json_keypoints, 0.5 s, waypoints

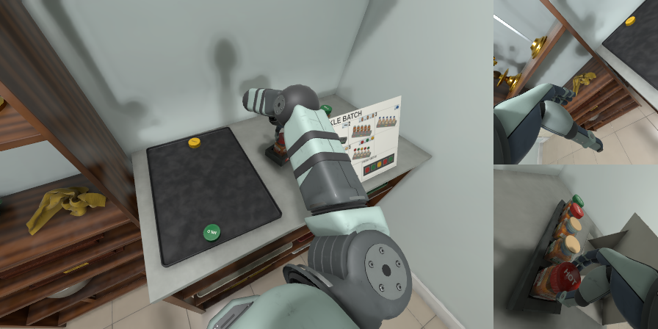R 495 -558 116, -1 1 -100, -35 -94 0, 49, tips 12 7 104, 20 69 105, 5 68 105, -8 34 49. L 380 228 321, 0 0 -100, -100 0 0, 81, tips 13 10 103, 18 -89 104, 3 -89 105, -11 -90 102. Base. Head -39 49. Camera 116 -49 640, 51 -41 -75, -63 -78 0
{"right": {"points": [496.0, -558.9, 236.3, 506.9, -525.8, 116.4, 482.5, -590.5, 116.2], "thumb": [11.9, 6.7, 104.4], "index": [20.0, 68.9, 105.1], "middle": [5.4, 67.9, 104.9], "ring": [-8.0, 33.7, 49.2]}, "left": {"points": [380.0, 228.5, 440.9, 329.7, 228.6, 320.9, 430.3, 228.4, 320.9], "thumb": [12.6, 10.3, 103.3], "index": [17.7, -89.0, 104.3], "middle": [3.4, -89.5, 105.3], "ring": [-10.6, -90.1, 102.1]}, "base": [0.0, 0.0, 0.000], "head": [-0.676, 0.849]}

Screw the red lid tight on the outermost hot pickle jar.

{"right": {"points": [496.3, -558.9, 235.4, 507.5, -533.7, 115.5, 482.6, -582.1, 115.4], "thumb": [13.1, 11.7, 104.4], "index": [20.0, 67.0, 105.1], "middle": [5.5, 66.0, 105.3], "ring": [-8.1, 35.7, 47.5]}, "left": {"points": [379.1, 228.0, 441.3, 328.8, 228.1, 321.3, 429.4, 227.9, 321.2]}, "base": [0.1, 0.1, 0.000], "head": [-0.674, 0.849]}
